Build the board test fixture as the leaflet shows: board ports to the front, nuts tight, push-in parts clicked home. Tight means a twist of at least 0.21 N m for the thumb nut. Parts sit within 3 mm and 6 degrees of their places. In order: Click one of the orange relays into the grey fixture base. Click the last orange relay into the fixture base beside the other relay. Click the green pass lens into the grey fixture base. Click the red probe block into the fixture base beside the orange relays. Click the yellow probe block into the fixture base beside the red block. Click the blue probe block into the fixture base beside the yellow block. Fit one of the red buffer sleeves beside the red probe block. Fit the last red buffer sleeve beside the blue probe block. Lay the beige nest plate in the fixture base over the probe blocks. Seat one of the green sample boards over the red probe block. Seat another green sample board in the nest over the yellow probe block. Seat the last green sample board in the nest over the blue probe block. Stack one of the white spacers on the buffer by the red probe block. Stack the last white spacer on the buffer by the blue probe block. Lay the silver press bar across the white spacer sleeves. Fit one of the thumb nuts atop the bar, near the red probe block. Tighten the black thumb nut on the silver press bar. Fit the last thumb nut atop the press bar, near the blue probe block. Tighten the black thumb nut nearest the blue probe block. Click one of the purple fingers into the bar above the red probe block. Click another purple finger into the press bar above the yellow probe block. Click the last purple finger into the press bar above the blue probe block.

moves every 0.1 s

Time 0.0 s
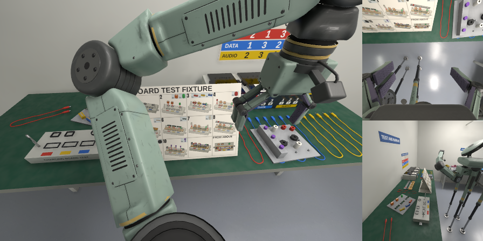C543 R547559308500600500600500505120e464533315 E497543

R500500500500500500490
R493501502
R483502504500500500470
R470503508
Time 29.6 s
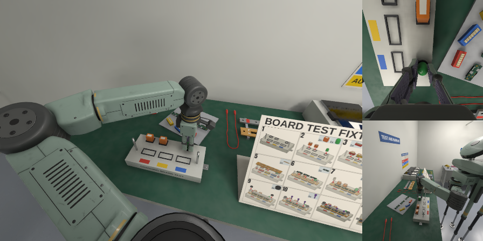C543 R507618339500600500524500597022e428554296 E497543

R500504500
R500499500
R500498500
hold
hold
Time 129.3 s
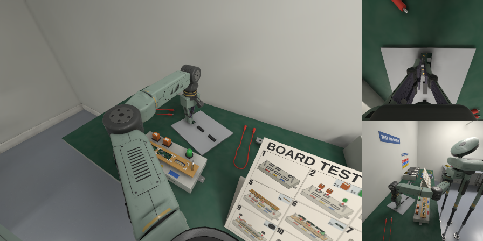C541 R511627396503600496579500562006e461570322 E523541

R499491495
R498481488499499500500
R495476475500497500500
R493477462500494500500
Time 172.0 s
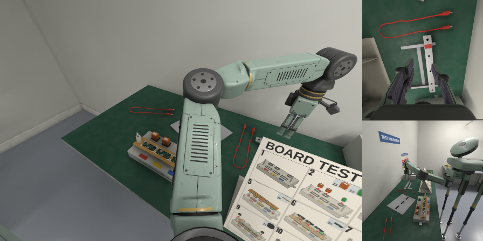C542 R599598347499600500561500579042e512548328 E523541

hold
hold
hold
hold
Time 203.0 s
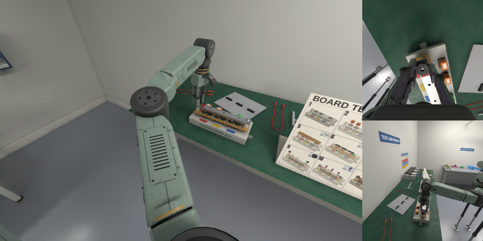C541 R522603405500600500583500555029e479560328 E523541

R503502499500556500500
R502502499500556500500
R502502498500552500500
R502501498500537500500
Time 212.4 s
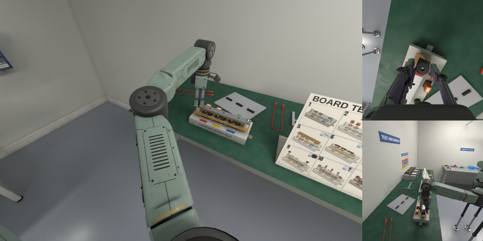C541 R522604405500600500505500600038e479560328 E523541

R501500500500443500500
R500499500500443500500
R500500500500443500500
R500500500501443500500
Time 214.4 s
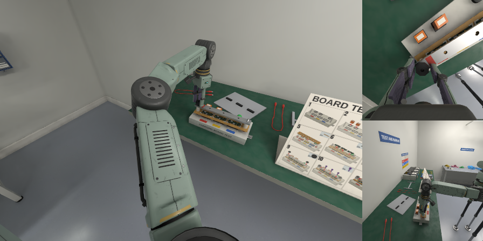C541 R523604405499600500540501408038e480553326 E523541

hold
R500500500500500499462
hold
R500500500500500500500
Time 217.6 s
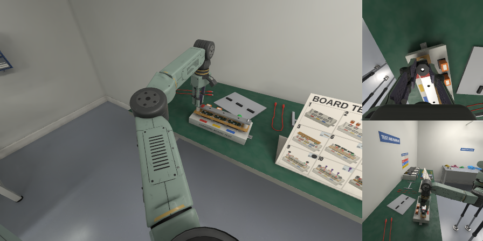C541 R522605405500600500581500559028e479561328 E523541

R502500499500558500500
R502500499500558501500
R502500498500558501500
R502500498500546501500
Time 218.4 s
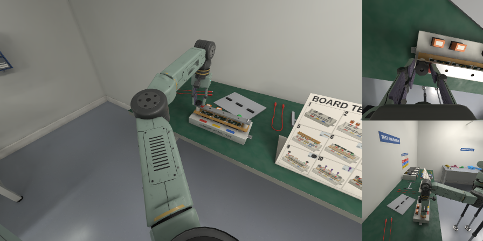C541 R523605405500600500593500463039e479562328 E523541

R500500500500500500500
R500500500500488500500
R500500500500465500500
R500500500500449500500
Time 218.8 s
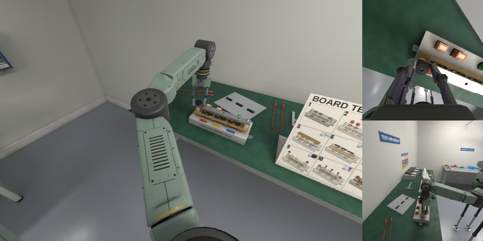C541 R522605405500600500600501495038e479562328 E523541

R500500500501444500500
R500500500501443500500
R500500500500443499500
R500500500500443499500
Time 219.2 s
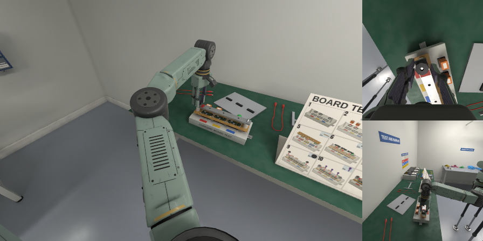C541 R523605405500600500571500570038e479561328 E523541

R500500500500443500500
R500500500500443500500
R500500500500442500500
R500500500500442500500
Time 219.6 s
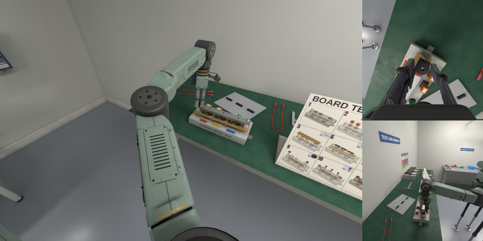C541 R522605405499600500495500600038e479560328 E523541

R500500500501444499500
R500500500501443499500
R499500500500442500500
R500500500500444500500
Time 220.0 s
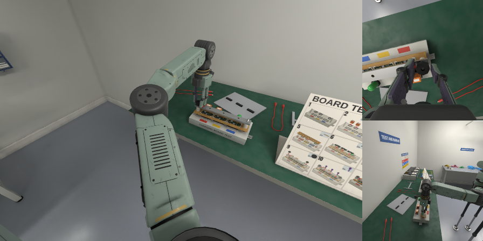C541 R522605405500600500422499563039e479558327 E523541

R501500500500444500500
R500499500500443500500
R500499500500442500500
R500500500500443499500e499499499
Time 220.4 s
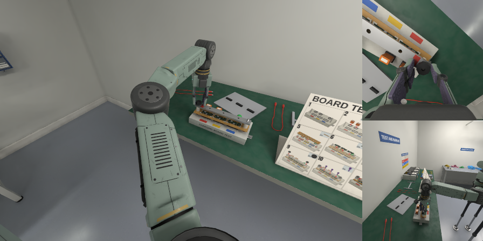C541 R523605405500600500401500485039e479557327 E523541

R500500500501444499500
R499501500500442500500
R500500499500443500500
R501500500500444500500
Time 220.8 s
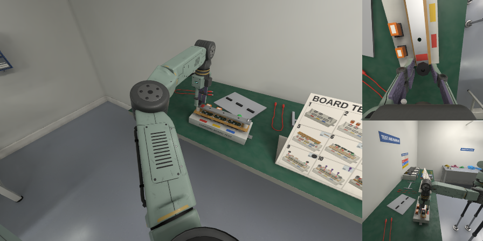C541 R523605405500600501445500417038e479555326 E523541

R500499500500444500500
R500500500500443500500
R500500500500443500500
R500500500500453500500
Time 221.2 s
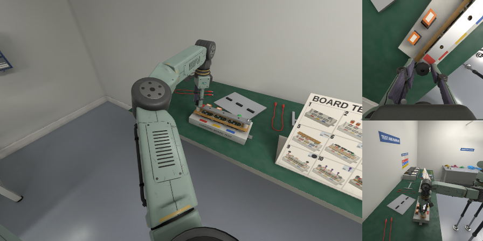C541 R523605405499600500523500403038e480553326 E523541

R500500500500473499500
R500500500500488500500
R499500500500496500500
R500500500
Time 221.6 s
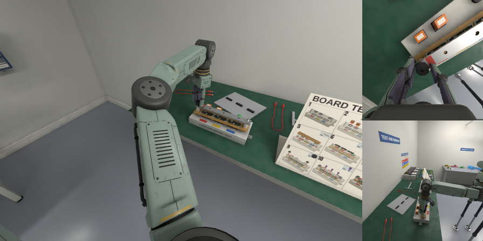C541 R522604405500600500540500408039e480552326 E523541

hold
hold
R500500500500500500462
hold
hold
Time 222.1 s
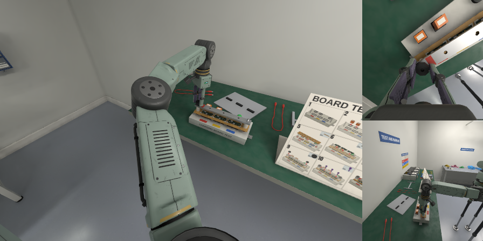C541 R522605405500600500540500408030e480552326 E523541

hold
hold
hold
hold
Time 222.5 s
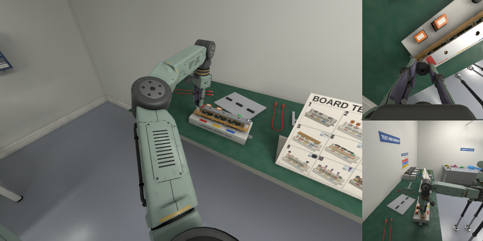C541 R522605405500600500540500408029e480552326 E523541

hold
R500500500500513500500
R500500500500535500500
R500500500500551500500
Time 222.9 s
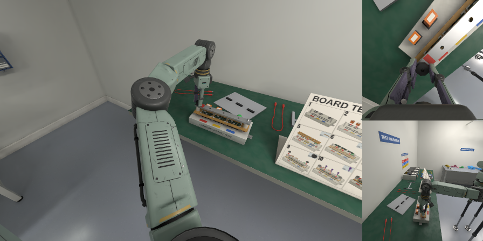C541 R522605405500600500509500400029e480553326 E523541

R500500500500556500500
R500500500500558500500
R500500500500557500500
R500500501500558501500
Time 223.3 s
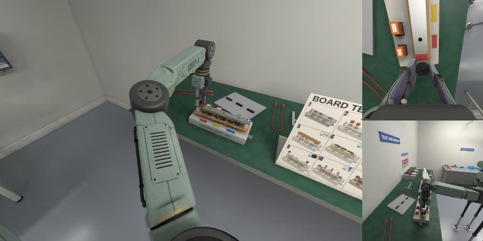C541 R522605405500600500432500427028e479555326 E523541

R500500501500558501500
R501500501500558501500
R501500501500556501500
R501500501500558501500
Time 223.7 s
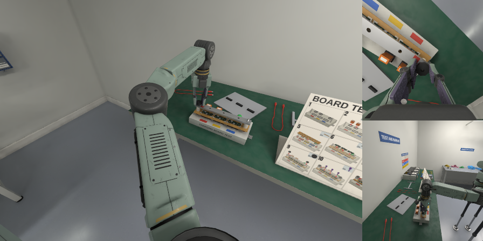C541 R522605405500600500400500502028e479557327 E523541

R501500501500557501500
R502500501500557501500
R502500501500558501500
R502500501500556500500
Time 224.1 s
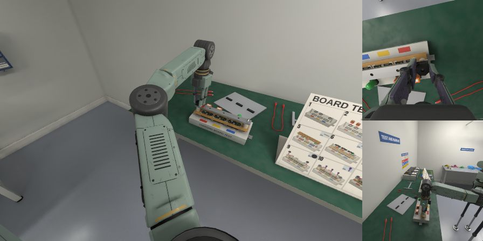C541 R522605405500600500434500575028e479559327 E523541

R502500501500558500500
R502500501501558500500
R503500500500559500500
R503500500500558500500
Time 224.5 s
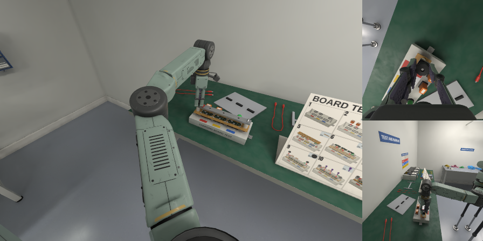C541 R522605405500600500511500599028e479560328 E523541

R503500500500557500500
R503500500500558500500
R503500499500559500500
R502500499500558500500
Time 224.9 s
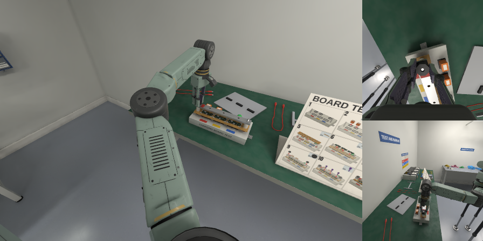C541 R522605405500600500581500558028e479561328 E523541

R502500499500557500500
R502500499500558500500
R502500499500558500500
R502500499500547501500
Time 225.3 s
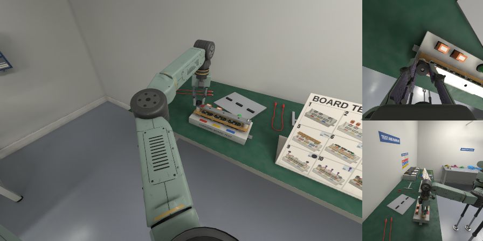C541 R522605405500600500598500480028e479562328 E523541

R501500499500528501500
R501500499500512500510
R501500499500504500509
hold
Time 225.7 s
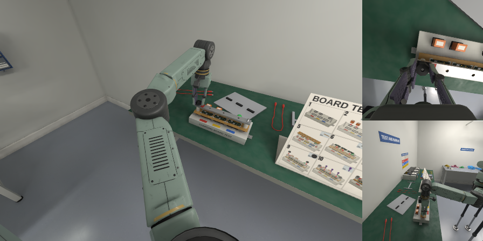C541 R522605405500600500593500463028e479562328 E523541

hold
hold
hold
hold
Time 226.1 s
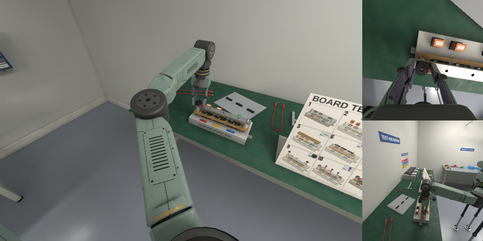C541 R523605405500600500593500463038e479562328 E523541

hold
R500500500500488500500
R500500500500468500500
R500500500500453500500
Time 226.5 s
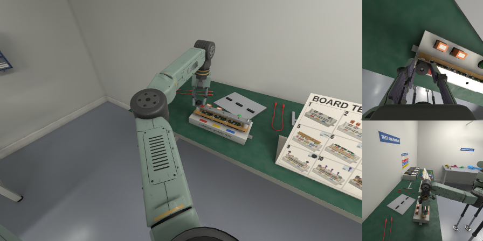C541 R522605405500600500600500492038e479562328 E523541

R500500500500447500500
R500500500500447500500
R500500500500446500500
R500500500500448500500
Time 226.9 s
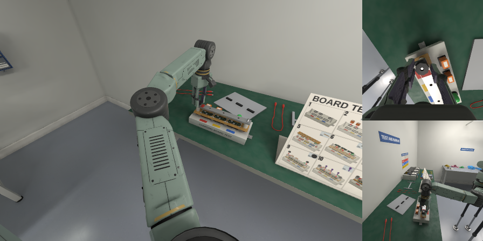C541 R522605405500600500576500565038e479561328 E523541

R500500500500448500500
R500500500500448500500
R500500500501447500500
R500500500501446500500
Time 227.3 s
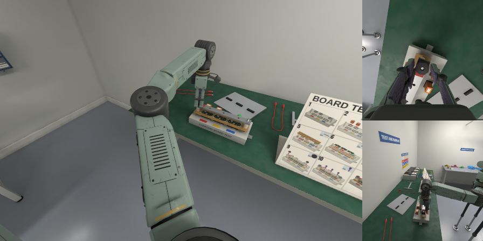C541 R523605405499600501510499600038e479560328 E523541

R500500500500448499500
R500500500500447499500
R500500500500448500500
R500500500500446500500e500500500
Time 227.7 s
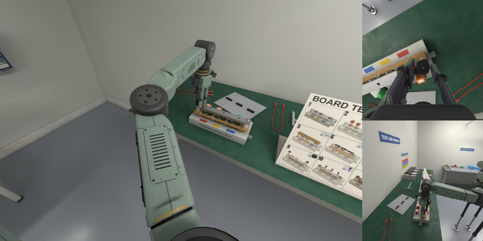C541 R523605405500600500437499578038e479559327 E523541

R500500500500447500500
R500500500500448500500
R500500500500447500500
R500500499500447500500
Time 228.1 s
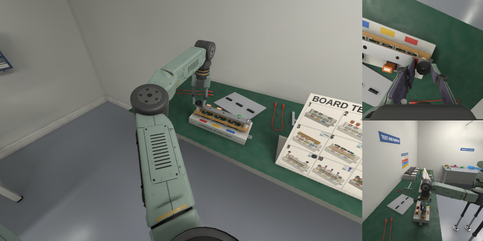C541 R523605405500600500401500512038e479558327 E523541

R500500500501447500500
R500500500501448500500
R500500500500448499500
R500500500500447499500
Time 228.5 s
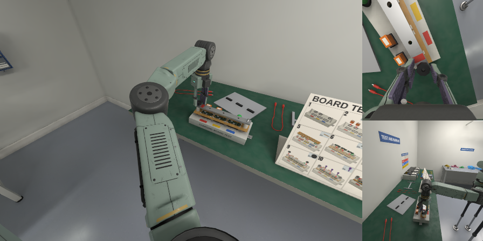C541 R523605405500600501421500439038e479557327 E523541

R499500500500447500500
R500500500500457500500
R501499500500474500500
R500499500500489500500
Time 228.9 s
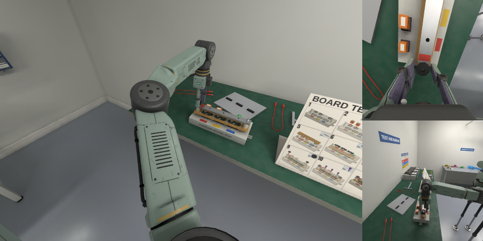C541 R523605405500600500462500408038e479555326 E523541

R500500500500496500500
hold
hold
R500500500500501500462
hold
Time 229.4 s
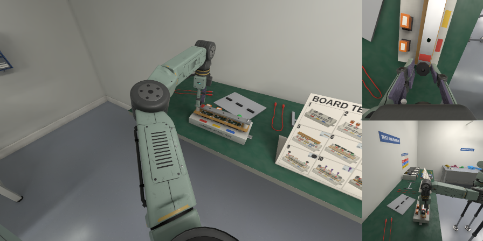C541 R523605405500600500463500407037e479555326 E523541

hold
hold
hold
hold
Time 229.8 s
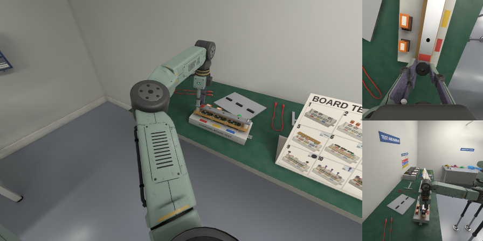C541 R523605405500600500463500407029e479555326 E523541

hold
hold
R500500501500503500500
R500500501500522500500
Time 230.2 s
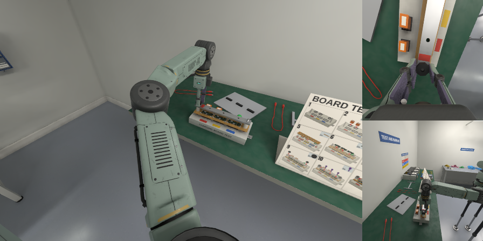C541 R522605405500600500461500408028e479555326 E523541

R500500501500543500500
R500500501500553500500
R500500501500555500500
R501500501500556500500
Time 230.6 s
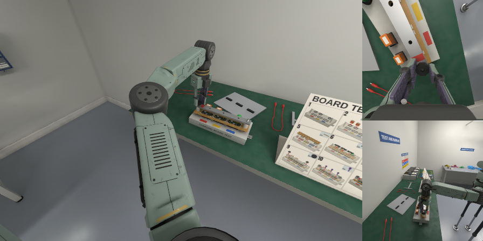C541 R522605405500600500411500453028e479557327 E523541

R501500501500556500500
R501500502500556500500
R501500502500557500500
R502500502500555501500
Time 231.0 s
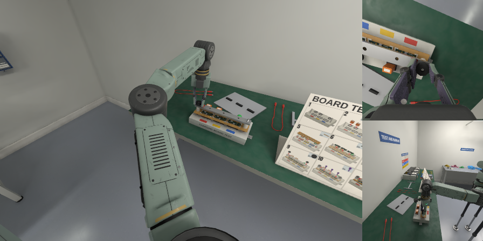C541 R522605405500600500405500532028e478558327 E523541

R502500501500555501500
R502500501500556500500
R502500501500557500500
R503500501500556500500
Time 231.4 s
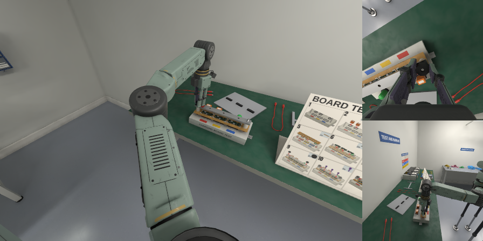C541 R522605405500600500456500590028e478560327 E523541

R503500501500557500500
R503500500500557500500
R503500500500556500500
R503500500500557500500
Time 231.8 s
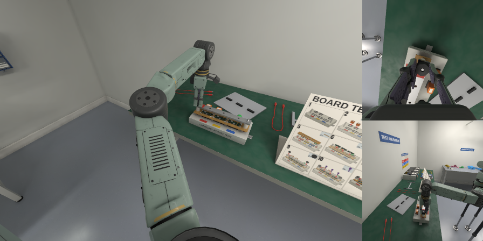C541 R522605405500600500535500594028e478561328 E523541

R503500499500557500500
R503500499500556500500
R503500499500556501500
R502500499500557501500
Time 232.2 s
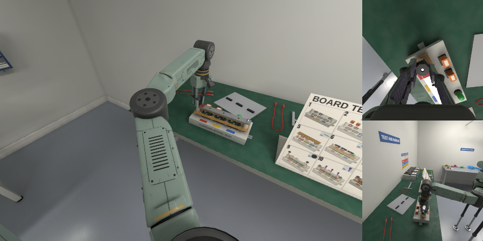C541 R522605405500600501592500540028e479562328 E523541

R502500499500554501500
R502500498500538501500
R502500498500521501500
R501500498500510501500
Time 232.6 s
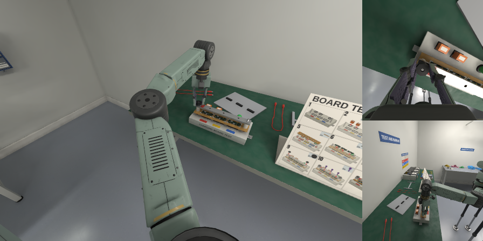C541 R522605405500600501599500488029e478562328 E523541

R501500499
hold
hold
R501500499499502500510
